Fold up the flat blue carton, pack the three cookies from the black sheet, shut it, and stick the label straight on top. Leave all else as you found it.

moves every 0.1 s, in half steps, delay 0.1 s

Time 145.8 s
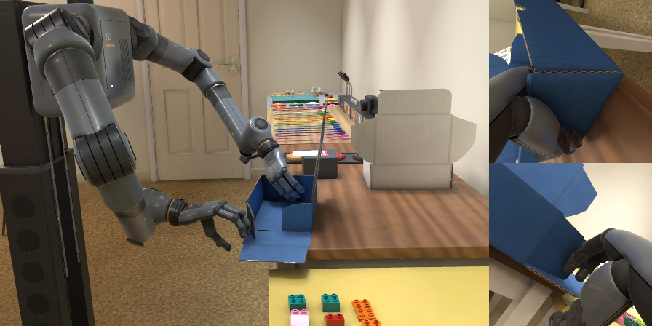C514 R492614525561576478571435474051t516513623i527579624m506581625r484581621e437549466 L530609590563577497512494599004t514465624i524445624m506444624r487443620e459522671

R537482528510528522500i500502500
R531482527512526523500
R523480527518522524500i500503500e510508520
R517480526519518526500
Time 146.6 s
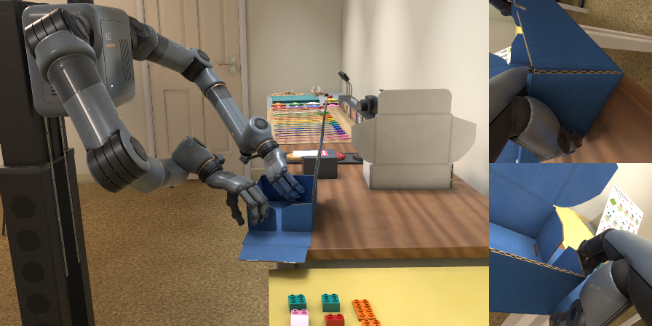C514 R499606536526595485575471441049t517514623i527580624m506580625r485579621e440553474 L530609590563577497512494599004t514465624i524445624m506444624r487443620e459522671

R514490523506494509500t501514499i499493500m500496500
R512492521505490505500i499493500r500495500
R510494520503488505500t501511498i499492499m500495499
R509496518503488505500t502509498e513490496
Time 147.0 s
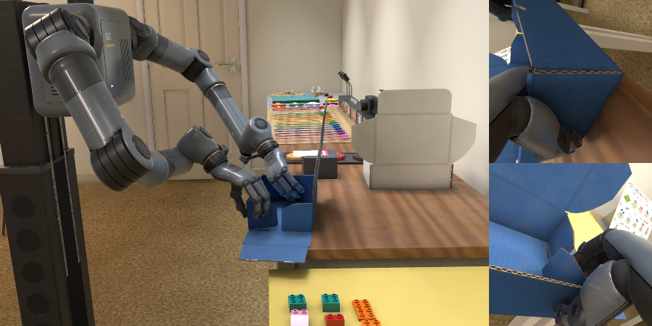C514 R500604540521597490580477445034t516524623i526574625m506576624r485574621e441553475 L530609590563577497512494599004t514465624i524445624m506444624r487443620e459522671

R509498516503488505500t503512498i499491499m500494499r500496500
R507498514501488504500t503511498r500495500
R505498513502488502500t503511498m500495500r500495500
R505498513504488503500t503511498i500494499m500496500r500495500
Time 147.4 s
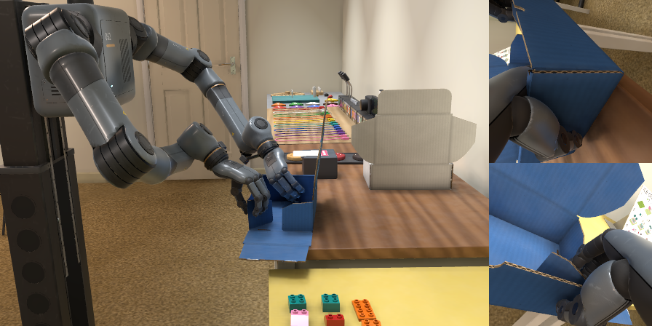C514 R500603543519598493585480452022t516530622i525567624m506570623r485569621e443551474 L530609590563577497513494599004t514465624i524445624m506444624r487443620e458522671

R506498511504488503500t503510498i500494499m500496500r500495500
R506498509502486500500t503509498i500494499m500496500
R505500507502486498500t503509498i500495499m500496500r500496500
R505500507502486498500t503509498i500496499r500497500
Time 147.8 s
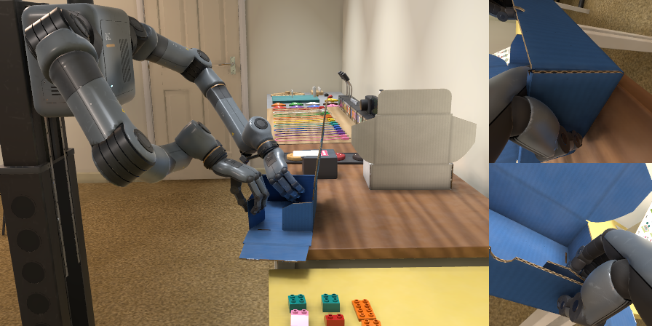C514 R500603545518598497590482460013t516534622i525562623m506565624r486564621e443550471 L530609590563577497512494599004t514465624i524445624m506444624r487443620e458522671

R505500507502484498500t503509497i500496499m500497499r500497500
R503500507502484498500t502509497i500496499r500497500
R503502505500486498500m500498500
R505502503500490498500t502507498
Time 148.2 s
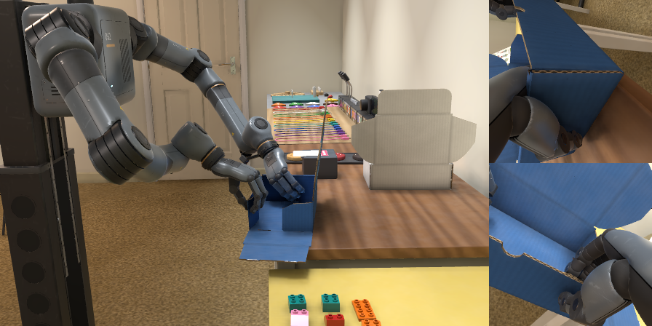C514 R499603546520598500594481470006t517538621i525559623m506562623r486561621e442548468 L530609590563577497512494599004t514465624i524445624m506444624r487443620e459522671

Ri500497499m500498500r500499500
R506502501500498500500r500499500
R506502499t502507499i500496500
R509500498498504502500i500496499m500499500r500499500e508496502
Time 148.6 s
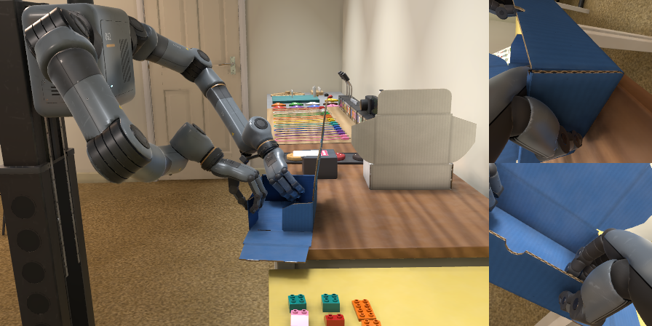C514 R499603546520598501594481472005t517538621i525560623m506560623r486559621e442547467 L530609590563577497512494599004t514465624i524445624m506444624r487443620e459522671

R511500496497506504500i500495499m500499500r500499500
R511500494495506503500t501506498i500496499m500499500r500498500
R509498494496508501500t500502499i500499500r500499500
R510498492496508501500t500500499i500501500m500501500r500501500
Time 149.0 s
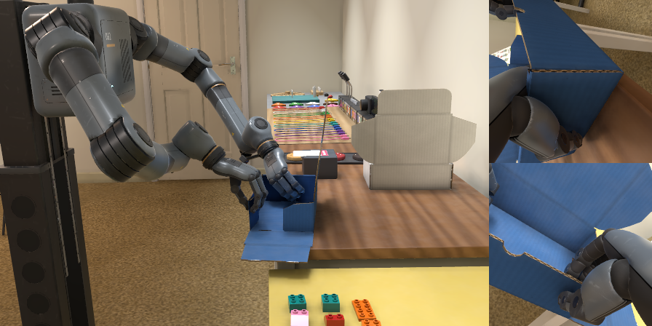C514 R499602546518598498593482469005t517538622i525559623m506560623r486559621e444547468 L530609590563577497512494599004t514465624i524445624m506444624r487443620e459522671

R510496492496506501500t500500499i500502500m500502500
R508488491494506501500t500502499i500501500m500501500
R504470493493502495500t500503499m500501500
R500456490494498489500t500501499i500502500m500503500r500503500
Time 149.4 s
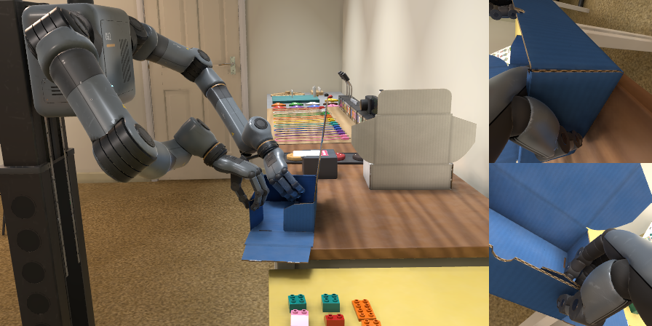C514 R500598544520598493592479466011t517534622i525561624m506561623r486560621e444547469 L530609590563577497512494599004t514465624i524445624m506444624r487443620e459522671

R493460484493498484500t500491500i501510500m500510501r499508499
R484474480493498482500t500494501i501506501m500504501r499506500e494488480
R476494475494500480500t500489502i501508501m500507501r499509500
R475504473492502478500t500495501i500503500r500505500
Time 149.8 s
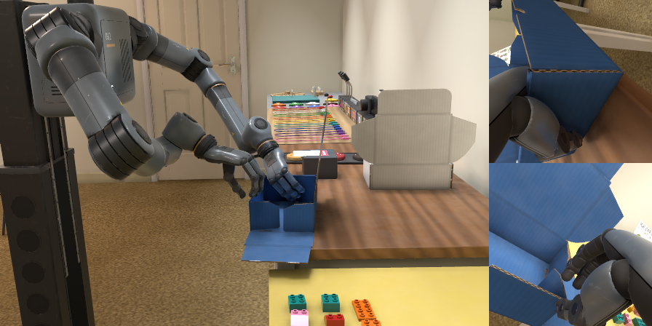C514 R497591540531594489589467468023t516528623i525568624m506568624r486566621e443545466 L530609590563577497512494599004t514465624i524445624m506444624r487443620e459522671

R473512472492502480500t500491500i501508500m500509500r499509500
R471512472492502480500t500498500i500501500m500501500r500502500
R471514470492502480500t500494500i500505500m500505500r500505500
R473514470492502480500t500497500i500502500m500502500r500502500
